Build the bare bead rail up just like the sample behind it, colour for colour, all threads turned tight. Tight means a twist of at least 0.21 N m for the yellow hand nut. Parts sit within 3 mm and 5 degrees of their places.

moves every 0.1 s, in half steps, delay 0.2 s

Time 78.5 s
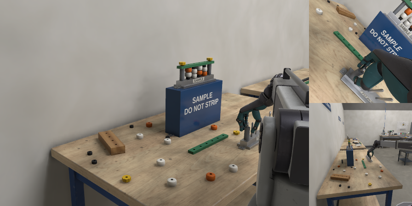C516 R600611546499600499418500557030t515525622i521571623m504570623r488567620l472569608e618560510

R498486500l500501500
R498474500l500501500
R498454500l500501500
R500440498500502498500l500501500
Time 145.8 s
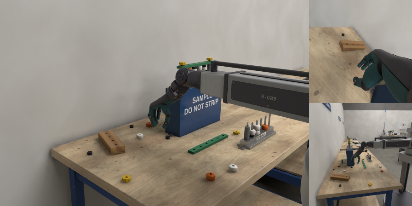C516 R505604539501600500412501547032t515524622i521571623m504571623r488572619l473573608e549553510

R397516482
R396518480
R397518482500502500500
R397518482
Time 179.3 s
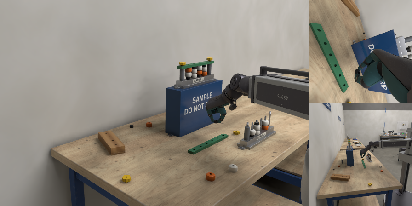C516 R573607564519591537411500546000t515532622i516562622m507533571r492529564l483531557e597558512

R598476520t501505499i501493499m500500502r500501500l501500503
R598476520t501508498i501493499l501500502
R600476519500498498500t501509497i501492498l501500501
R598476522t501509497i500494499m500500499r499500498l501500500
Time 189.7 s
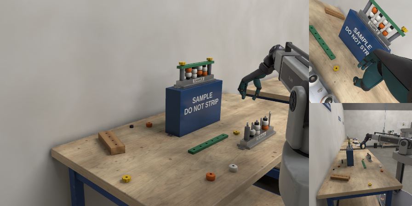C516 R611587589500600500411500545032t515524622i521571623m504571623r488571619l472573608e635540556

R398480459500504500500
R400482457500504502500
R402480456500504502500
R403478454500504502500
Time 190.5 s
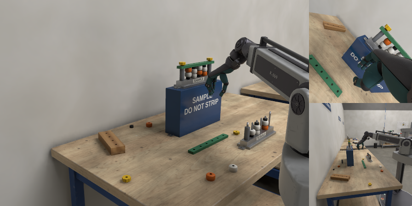C516 R571579571501600500414500550032t515524622i521571623m504571623r488571619l472573608e600533535

R402480450498506502500
R402486456498508502500
R397492463500510502500
R394502480500514502500
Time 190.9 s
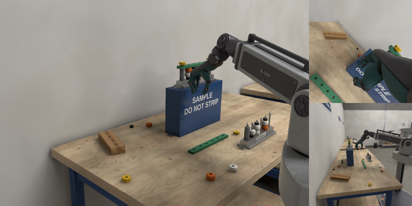C516 R550574559501600500416501554032t515524622i521571623m504571623r488571619l472573608e583529524

R393512497500516500500
R400528518500518500500
R408540539500520502500
R415548553500520502500
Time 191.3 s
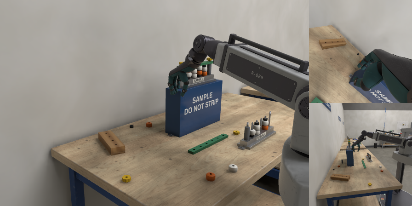C516 R524575554501600500423501564032t515524622i521571623m504571623r488571619l472573608e563529519

R424554562500520502500
R432558568500522502500
R437558572500522502500
R439558573502522500500
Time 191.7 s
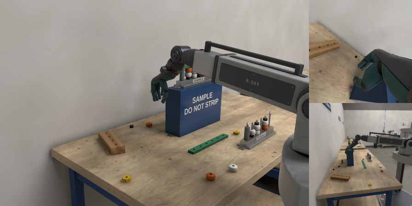C516 R506586566500600499434501575032t515524622i521571623m504571623r488571619l472573608e545537527

R439558575502522500500
R441558575502522500500
R441560575500522500500
R443560574500524502500
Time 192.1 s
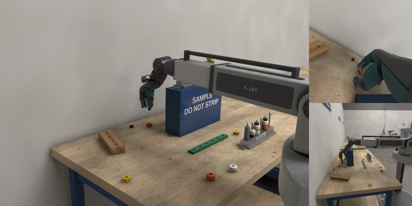C516 R492598581500600500448501585032t515524622i521571623m504571623r488571619l472573608e528547539

R443562574502524502500
R448560569502524500500
R459556559502522500500
R473544540500516500500
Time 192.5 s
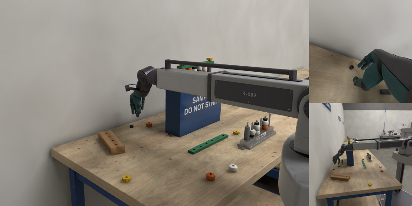C516 R479611597500600500463500593032t515524622i521571623m504571623r488571619l472573608e512558552

R488532521500510500500
R496516509
hold
hold
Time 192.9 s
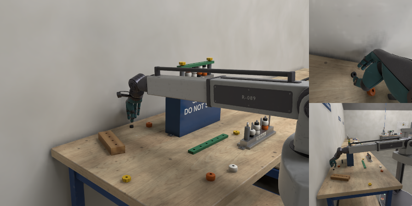C516 R474619604500600499473501596032t515524622i521571623m504571623r488571619l472573608e502566560

hold
R500500502
R502500502
R502502502
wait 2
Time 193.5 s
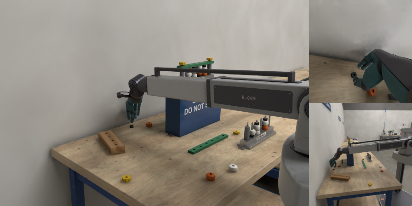C516 R474620604500600500474500596032t515524622i521571623m504571623r488571619l472573608e502567560

hold
R498510500
R498522500
R498530500
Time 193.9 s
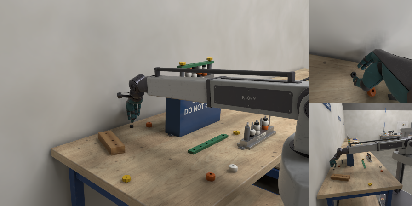C516 R474620604500600500474500596032t515524622i521571623m504571623r488571619l472573608e502567560

R498530500t500501500i500496500m500498500r500498500l500496500
R498526500t500504500i500493500m500495500r500494500l500493500
R500520500t500508500i500493499m500491500r500491500l500493500
R500510500t500510500i500493499m500495500r500495500l500494500
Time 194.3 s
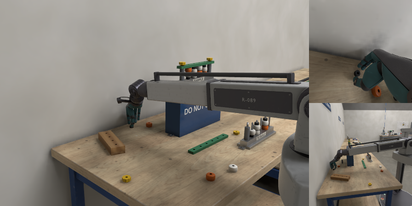C516 R474626604500600500474500596030t515525622i521569623m504571623r488571619l472572608e502572560

Rt500503500i500495499m500495500r500495500l500495500
Rt500503500m500496500r500497500
Rt499500500i500502501m500499500r500496500l500497500
Rt500505498i500501500r500497500l500498500
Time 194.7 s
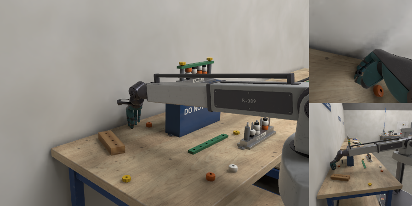C516 R474628604500600500473500596017t515531622i521562622m504564623r488564620l472565608e502574560

Rt501510497i500498500m500499499
Rt501511496i500495499
Rm500497499
Ri500494499m500496499r500498500l501498500
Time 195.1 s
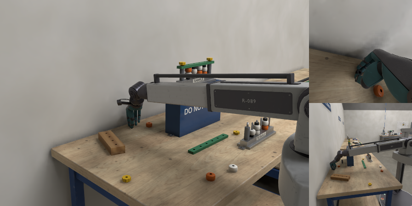C516 R474628604500600500473500596014t516533621i521563623m504563623r488560620l472561608e502574560

Rt500508498
hold
R500490500t500509498i499494499m500495499r500499500l500499500
R502478498500498500500
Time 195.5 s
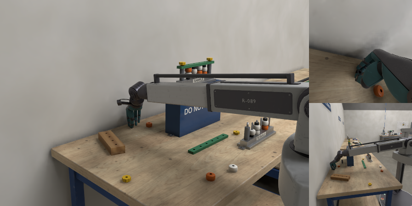C516 R474628604500600500473500596013t516535621i521562623m504562623r488558620l473560608e502574560

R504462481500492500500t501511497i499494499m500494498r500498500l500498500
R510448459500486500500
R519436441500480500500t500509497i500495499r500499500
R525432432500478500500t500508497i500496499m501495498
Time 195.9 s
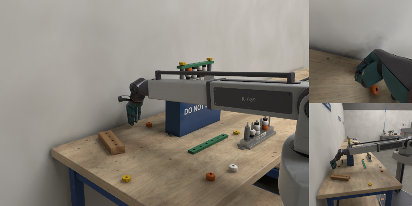C516 R475622601500600500470500595012t515534622i521561622m504562623r488556620l473558608e503570559

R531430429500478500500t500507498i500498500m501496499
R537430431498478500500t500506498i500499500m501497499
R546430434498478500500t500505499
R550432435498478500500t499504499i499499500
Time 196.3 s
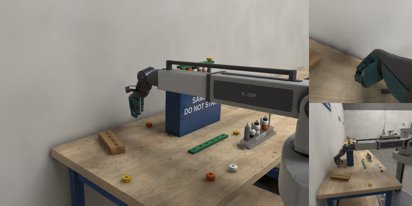C516 R481607587500600501454499589012t515534622i521560622m504562623r488556620l473557608e513558546

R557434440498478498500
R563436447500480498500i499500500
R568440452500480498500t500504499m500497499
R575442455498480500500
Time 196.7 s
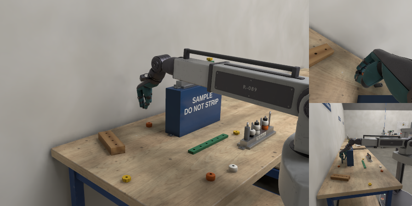C516 R493592573500600500440500580013t515533622i521561622m504562623r488556620l473557608e527545535

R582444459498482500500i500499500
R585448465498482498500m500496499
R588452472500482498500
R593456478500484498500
